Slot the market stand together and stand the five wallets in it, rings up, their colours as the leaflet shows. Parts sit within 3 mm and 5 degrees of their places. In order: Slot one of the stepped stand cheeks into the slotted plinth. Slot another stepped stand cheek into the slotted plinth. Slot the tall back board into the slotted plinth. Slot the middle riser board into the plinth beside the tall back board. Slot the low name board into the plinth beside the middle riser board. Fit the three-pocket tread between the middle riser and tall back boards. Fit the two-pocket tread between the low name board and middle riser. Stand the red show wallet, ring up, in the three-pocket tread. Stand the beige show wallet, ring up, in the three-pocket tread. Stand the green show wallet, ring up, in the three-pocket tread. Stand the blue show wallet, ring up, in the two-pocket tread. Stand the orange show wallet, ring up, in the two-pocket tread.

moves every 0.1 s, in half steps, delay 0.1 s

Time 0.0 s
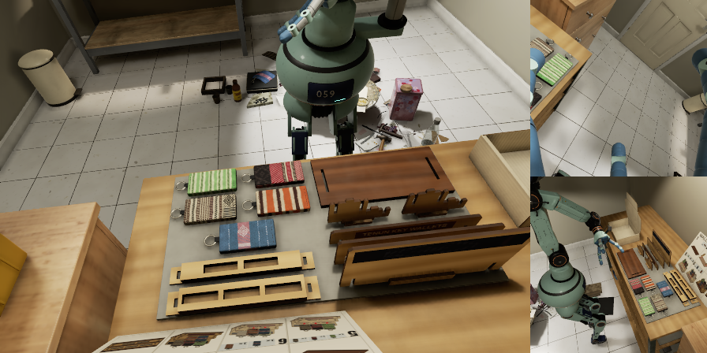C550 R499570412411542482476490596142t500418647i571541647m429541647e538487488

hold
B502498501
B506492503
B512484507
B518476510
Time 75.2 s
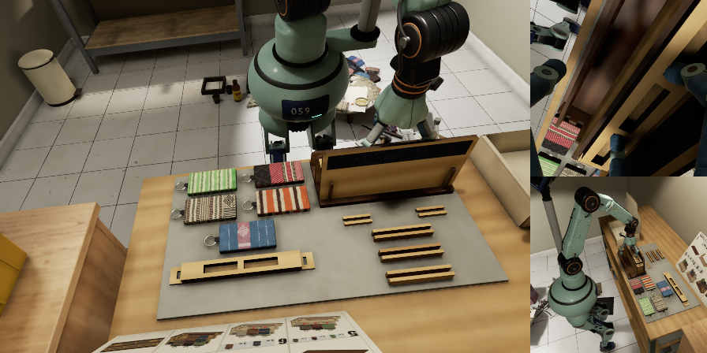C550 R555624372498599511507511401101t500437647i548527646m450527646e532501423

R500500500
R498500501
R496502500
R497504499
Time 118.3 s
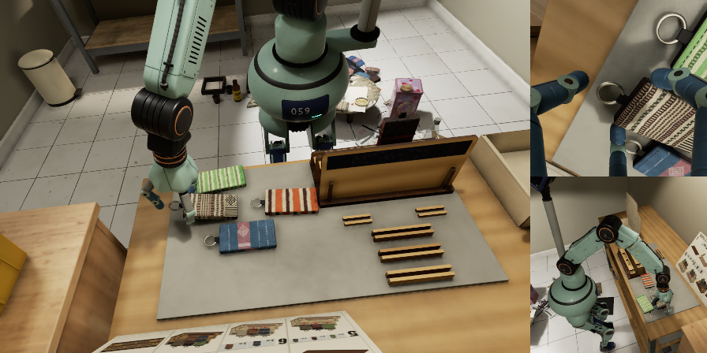C550 R441641352484599499598516507070t500459647i538522647m462521647e486519406

R525464502503498459500
R532466503504500456500m504500500
R539470504503500454500i496499500m504499500
R543474502501500455500i495499500
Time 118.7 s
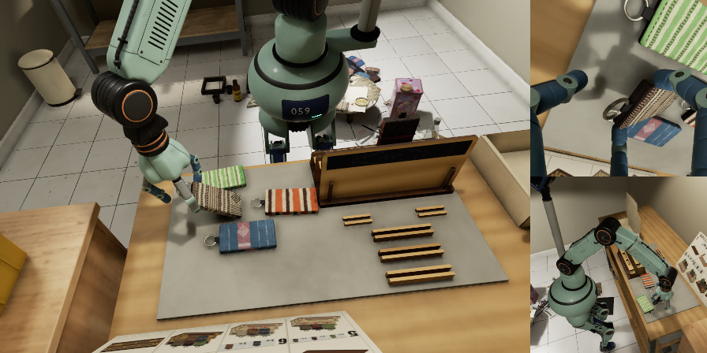C550 R447633353513599502599487508071t500458647i538523647m462523647e482519408

R546478503502500457500i495498500
R545480506505502463500i495498499m505498499
R539462513505508478500
R538440524504518494500
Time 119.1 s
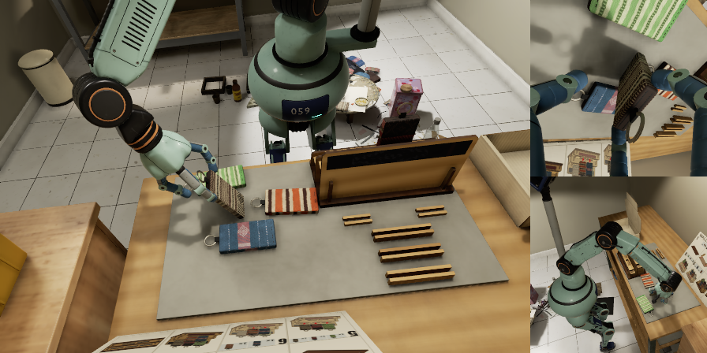C550 R458627353542591503590458507070t500458647i537522647m462522647e478522408

R553430539504532505500i496499499
R571434549507544510500m505499499
R581440551509552509500
R588446552508560507500
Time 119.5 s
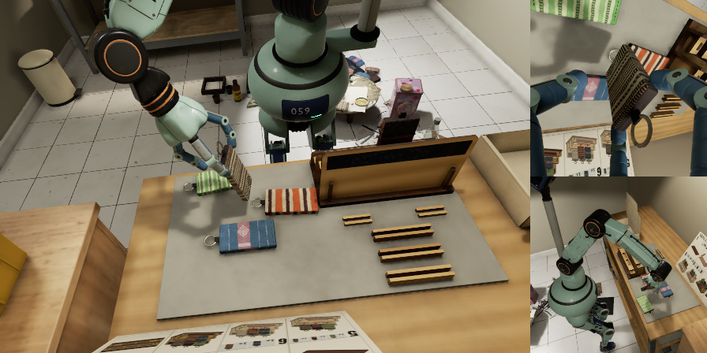C550 R469613360541591496590459485068t500458647i536521646m463521647e489507419

R594452547505566506500
R597456543504568505500
R596464537503566503500
R598470530500566500500
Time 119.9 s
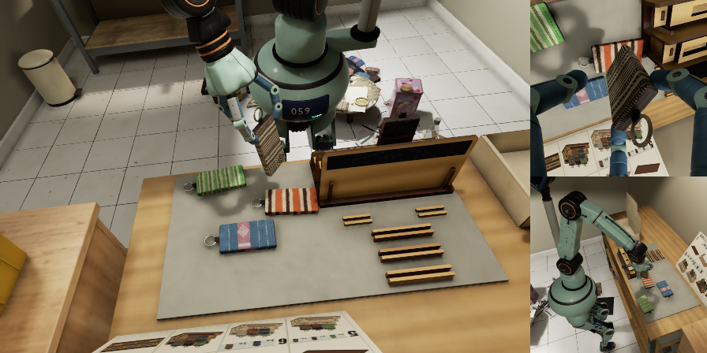C550 R487603369531593483577465446068t500458647i536521646m464521646e509492441

R595478524498560496500i495500500
R590484518497554495500m505500500
R582490510495546494500
R575494505495538494500
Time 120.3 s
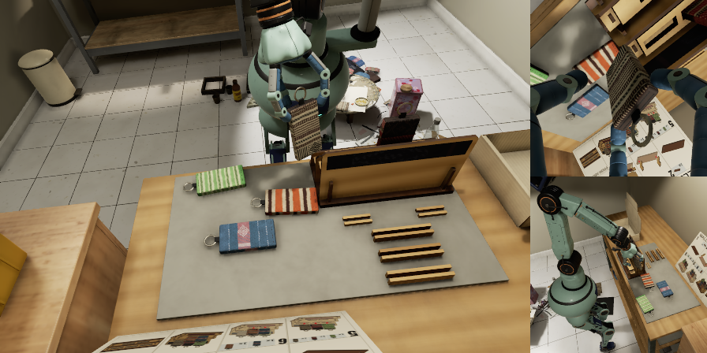C550 R507598375520593470543464417069t500458647i538521647m463521646e520487463

R569498501497532495500i494500499
R565502497497528495500
R559504495497524495500
R548506495497518495500i494499499
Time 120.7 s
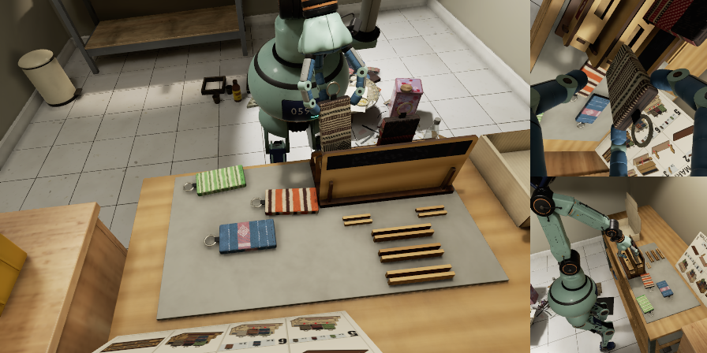C550 R525597376512592461515460410069t500458647i537521647m463521647e518487470

R537504494498512496500
R526502494498508496500m506499499
R514502498
hold
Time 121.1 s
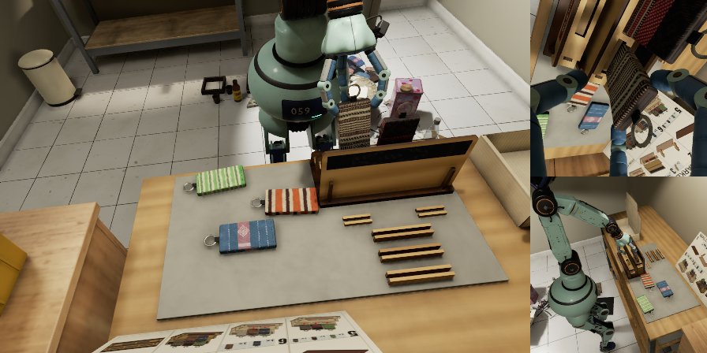C550 R534597375510591459504458409069t500458647i537521647m463521647e517487469

hold
Rm507499499
hold
hold
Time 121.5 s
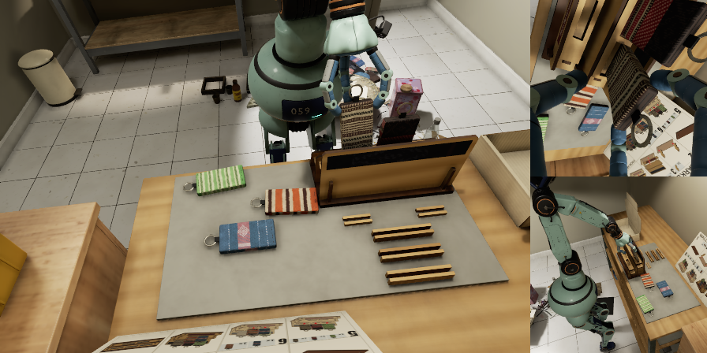C550 R535598375510590459504458409068t500458647i537521647m463521647e517487468

R495502498
R492506497
R497508497500502500500i494498499
R500510500
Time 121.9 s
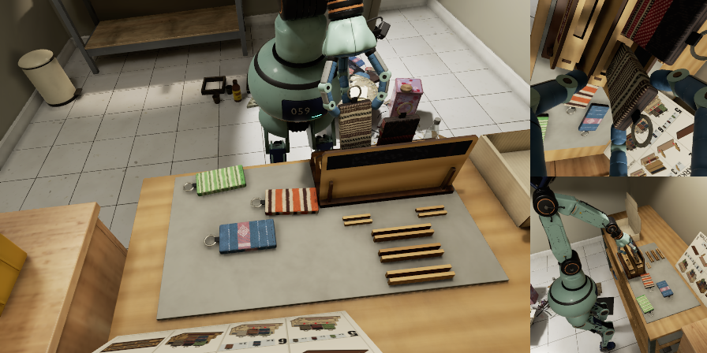C550 R534598374510590459504458409068t500458647i537521647m463521647e517487468

R500510500
R500510500
R496506502
R494502505
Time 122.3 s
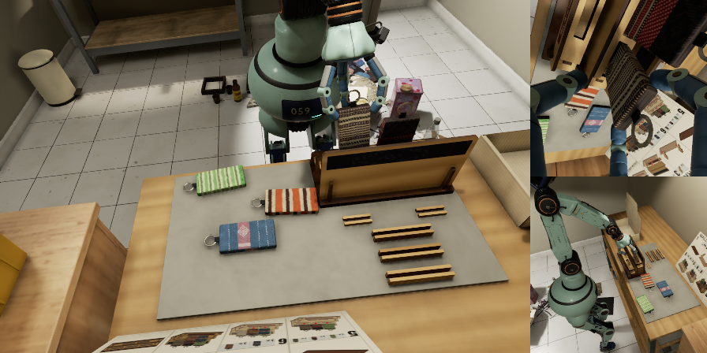C550 R534601374510591459503458409068t500458647i537521646m463521647e517487466

R492500506i494499499
R494502505
R498506501
R500508496i493500499
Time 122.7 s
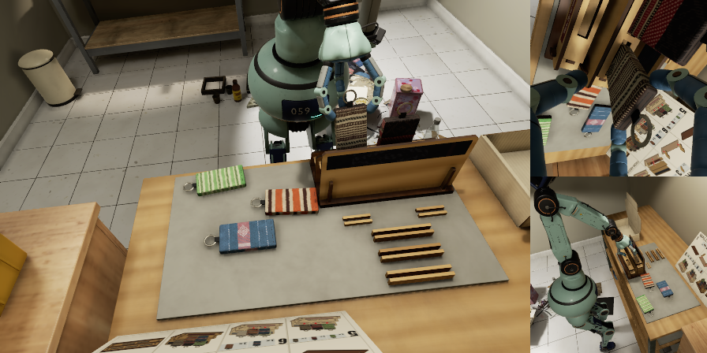C550 R532601375510590459503458409068t500458647i537521646m463521647e517487467

R502508486
R503506479
R504506476
R504504476m507499499
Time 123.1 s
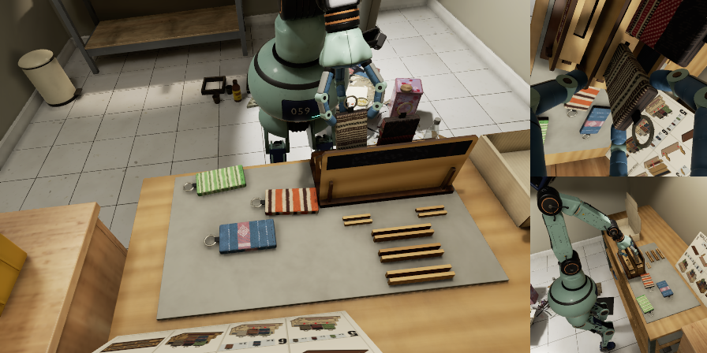C550 R533603373510591459503458409068t500458647i536521646m463521647e518487463

R502504481i494499500
R502504486
R501502493
hold
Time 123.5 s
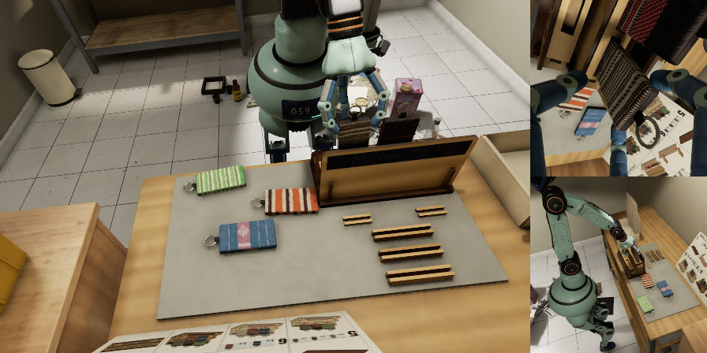C550 R533604368510591459503458409068t500458647i536521647m464521647e518488458

R500500500
Ri493499499
Rt500494500i499502499m501502500
Ri500503499m500503500
R501500502i501504499m499503500
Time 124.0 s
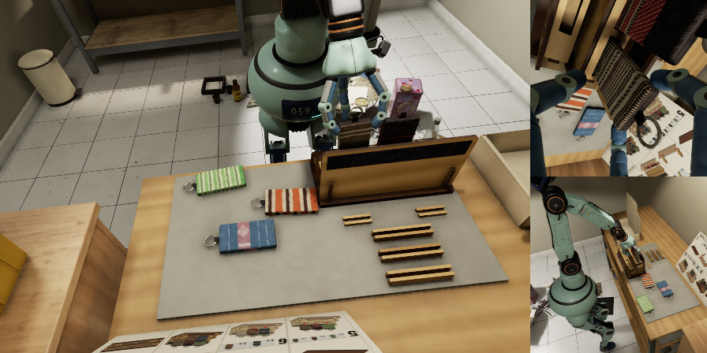C550 R533604368510591459503458409071t500455647i537522647m463522647e518488458

R499502503t500498500i502503500m498503500
R499500503i502502500m498502500
R501492502i502501500m497501500
R501484502i502500500m497500500
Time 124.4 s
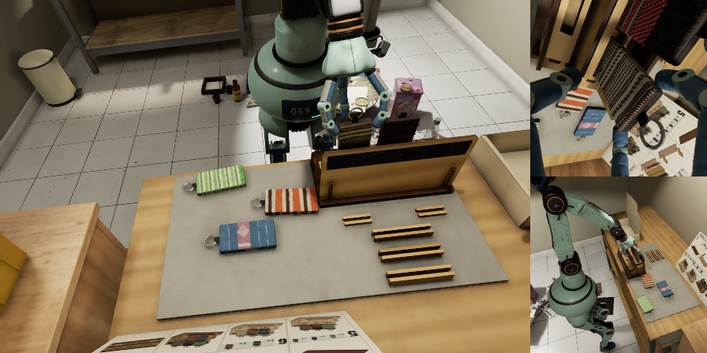C550 R533604368510591459503458409078t500452647i539525646m461525647e518488458

R500476500i502499500
R500472500
R500482500
hold
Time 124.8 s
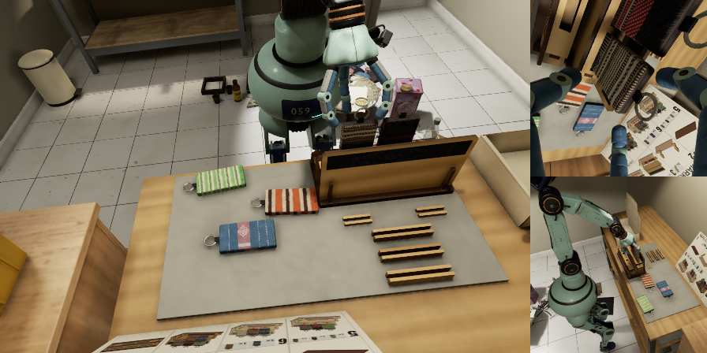C550 R533599369510590459503458409080t500452647i541524646m459525647e518487462

hold
R494494511499496503500t500495500i505502500m495502500
R483490525501490506500
R457500535503482512500i504502500
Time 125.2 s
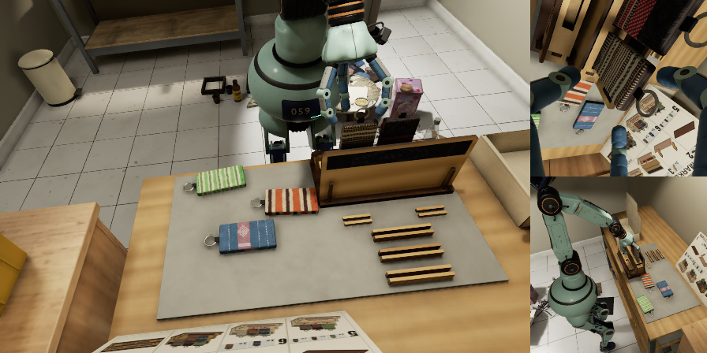C550 R532598370510590459506458409084t500450647i543525646m457525647e518487464

R432518534505476520500
R414534520506466526500
R405544509510458531500
R400550502512452534500
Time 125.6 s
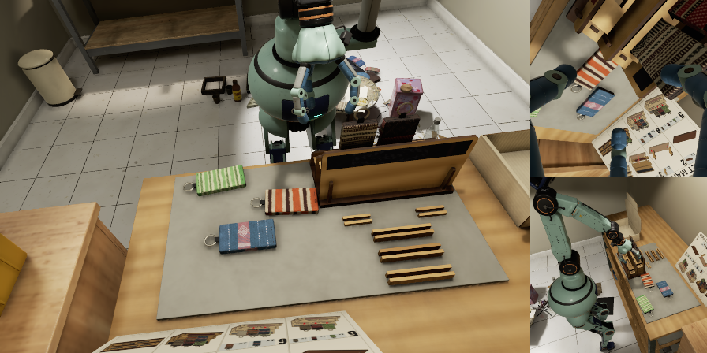C550 R517602376504593464532464412090t500447647i546526646m454526647e519487466

R400550498512448536500
R398552494516444539500
R399554492519442537500
R397554488521440536500
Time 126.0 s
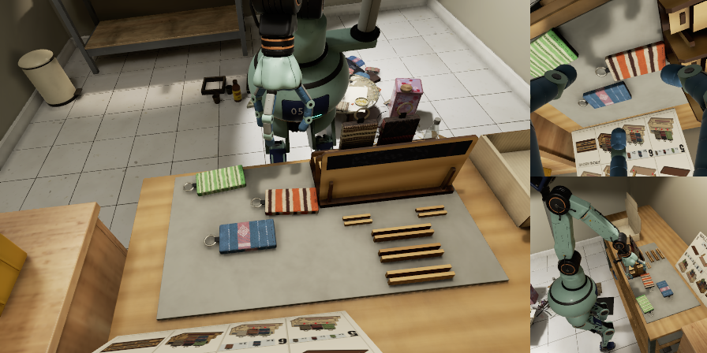C550 R495613376493596473572486432090t500447647i546526646m454526647e517489452

R397552488523440536500
R397550488524442533500
R397548488525446530500
R396548489526448528500
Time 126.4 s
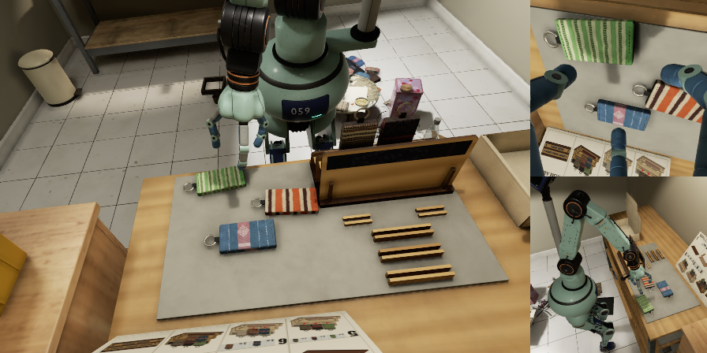C550 R473625374480597483594515470090t500447647i546526646m454526647e510494434

R397548488524452524500
R402544488523458520500
R409538489518466516500
R430528491512478512500
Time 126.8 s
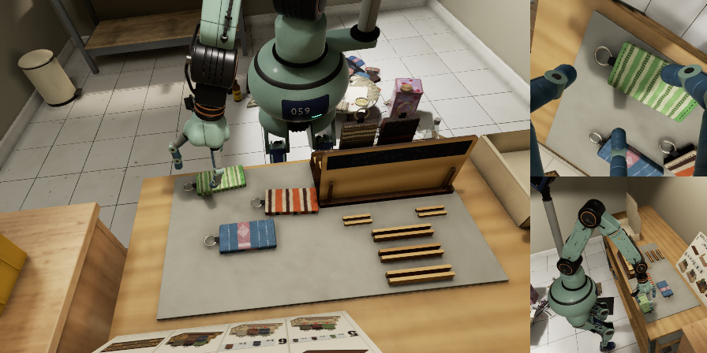C550 R451635372470595492595531507090t500447647i546526646m454526647e499503421

R454518495508486507500
R477508498
hold
hold
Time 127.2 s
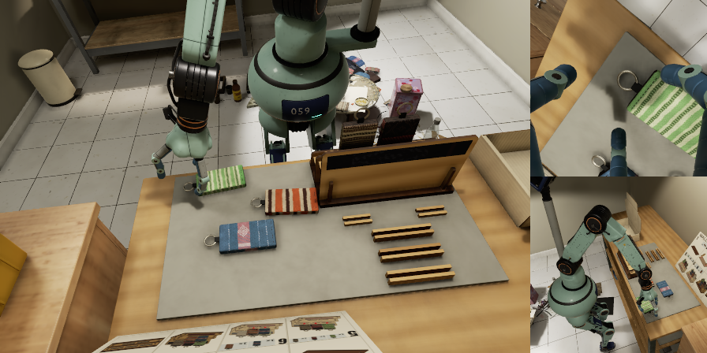C550 R442638371467594494593534517090t500447647i546526646m454526647e493508416

hold
R499510503499500503500
R500522504
R501528502
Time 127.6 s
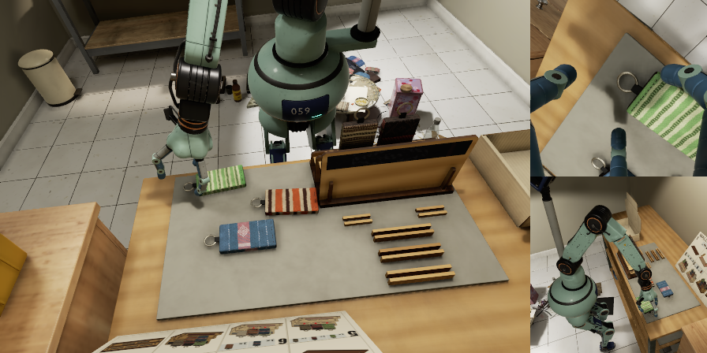C550 R442640371466594493592535517090t500447647i546526646m454526647e493508416

R500530500
R500526500
R500520500
hold
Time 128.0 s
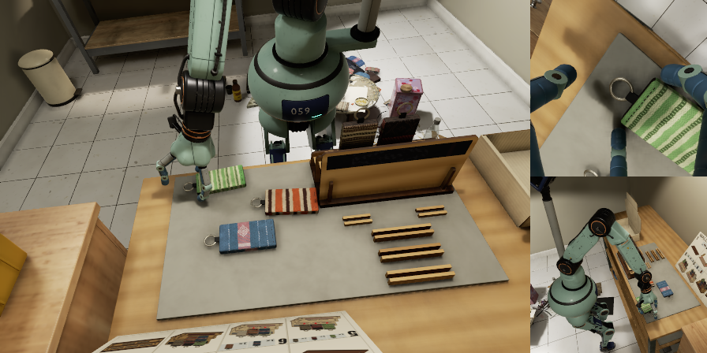C550 R442646371466594493592535517090t500447647i546526646m454526647e491511412

R500502500
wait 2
Rt500506500i495497500m505497500
R502502499t500501500i498499500m502499500
R504502500t500505500i493496500m507496500
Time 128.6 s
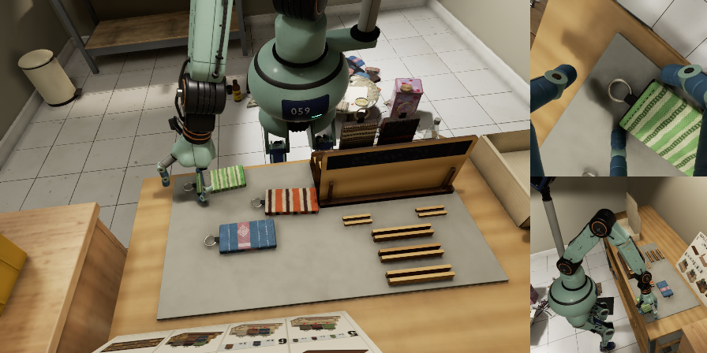C550 R442646371466594493592535517090t500447647i546526646m454526647e490512411

Rt500506499i491496499m508496499
R504502500
hold
Rt500507499i490495499m508496499
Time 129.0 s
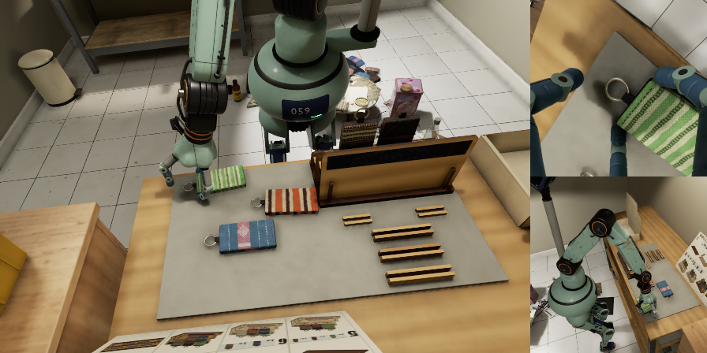C550 R443647372466594493592535517074t500455646i540522646m461522646e491512411

R501500502t500507500i489495499m510495499
R501498502501500497500t500507499i488494498m511495498
R500494500t500505499i488495498m512495498
R500492500500500496500t500496501i498502501m502503501
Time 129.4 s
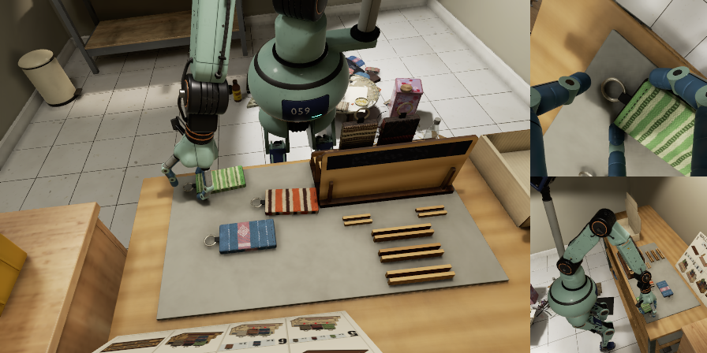C550 R444647372467594493592534517065t500462646i538519646m462519646e491512411

R500492500501500493500i499504501
R500490500503500492500i499505501m502504501
R500488500502500490500i498503500m503502500
R501486502501500488500i497501500
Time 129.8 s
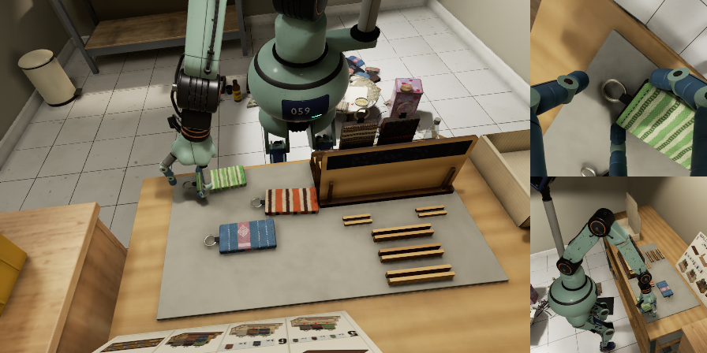C550 R444645372471595494594530518069t500459646i538522647m462522647e490511413

R503486501502500486500
R504482500503500483500
R506478499504500480500i496499499m503500499
R510470502506500475500m504499499
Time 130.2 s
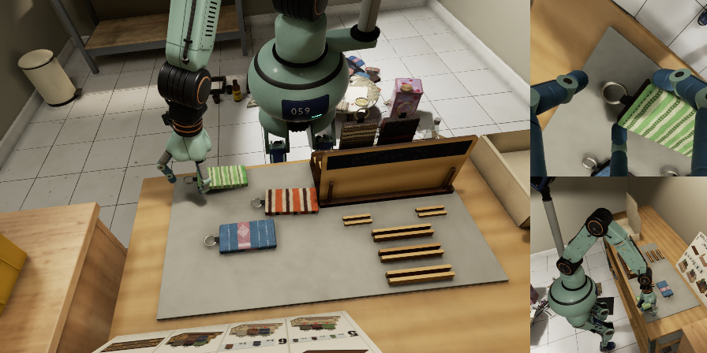C550 R444641372480598496596520518071t500459646i538523647m462522647e489510415

R517466503505498469500i495498499
R523464502505498463500
R530466504507500459500i495498499m504499499
R536470507508500456500m505498499
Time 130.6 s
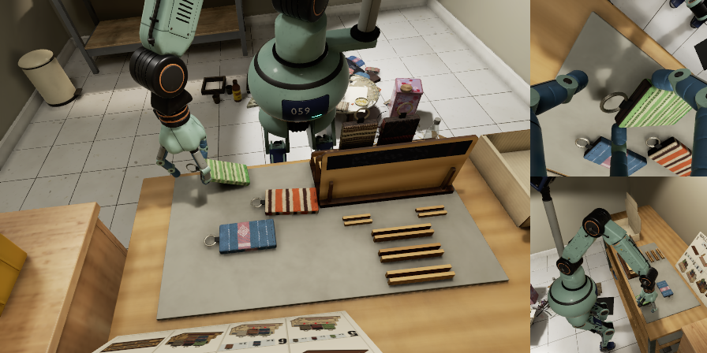C550 R448634373502600500598498519070t500459646i538522647m462522647e487509418

R542474509508500456500i495498499
R546478509508500455500
R549482510508500456500m505499500
R543464511506504475500i495499500
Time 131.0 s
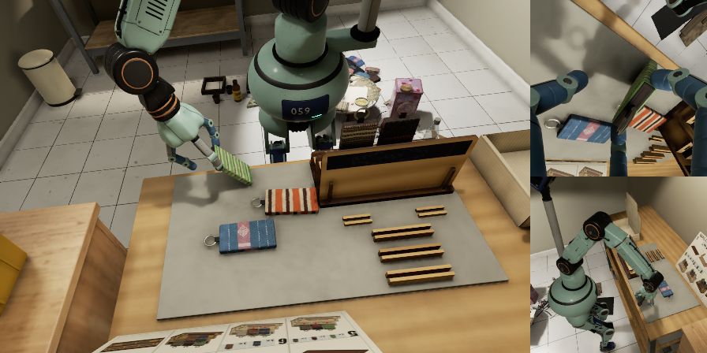C550 R459628374534594506592465518068t500458646i537521646m463521646e483511417

R541444512504510494500
R566438518504518505500
R591446524504528509500
R604454525505534511500
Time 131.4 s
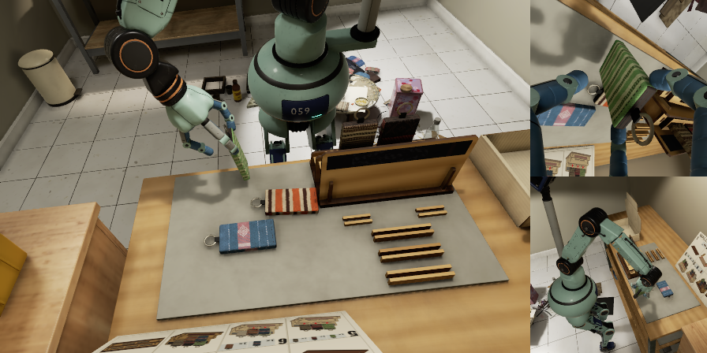C550 R470618377543590506590457509067t500458646i536520647m464521647e489505423

R606460524505538511500i496500499
R607464525502542510500
R608466525501544511500
R610468524501548511500
